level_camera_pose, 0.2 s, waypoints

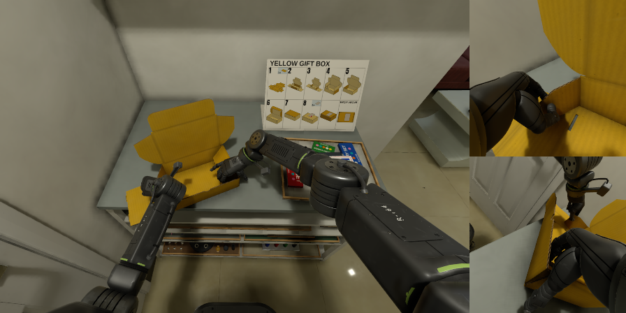R -16 656 412, -8 100 -2, -97 -8 -21, 65, tips 11 -20 99, 18 58 106, 3 59 105, -10 61 102, -31 101 74. L -274 659 405, -1 89 46, 98 9 -16, 0, tips 19 -30 90, 16 -42 91, 6 -38 53, -9 -36 47, -18 -35 42. Base. Camera 1457, 0 78 63, 100 0 0
R496664353492600498403492479065t500500500i500500500m500500500r500500500l500500500 L431665351499589546598509484000t500500500i500500500m500500500r500500500l500500500 B500500500

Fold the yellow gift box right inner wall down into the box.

R496664353493600498403492479068t501497498i500500501m500499500 Lt501484490i503515488m500501500r500501500l501501501
